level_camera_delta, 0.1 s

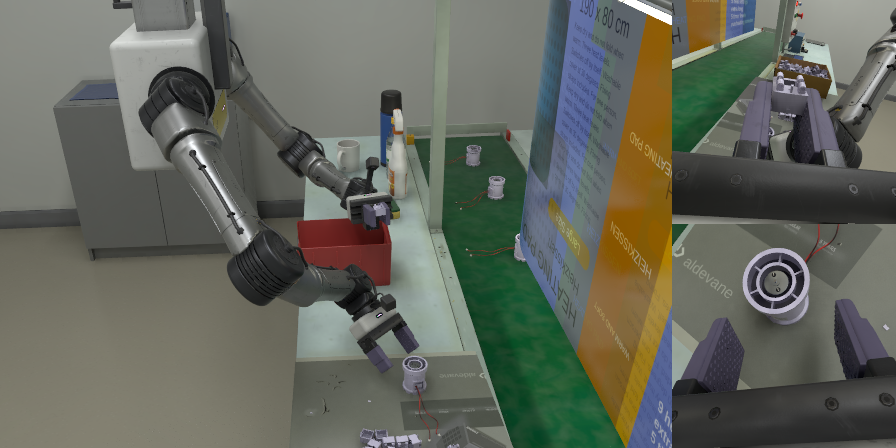R 94 902 1120, 55 64 -54, -70 0 -72, 74. L 69 684 1321, 23 -19 -95, -97 0 -24, 21. Base. Camera 1712, -2 47 88, 100 4 0

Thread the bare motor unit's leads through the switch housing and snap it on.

R502504497500499500500 L500500500500500500479 B500500500
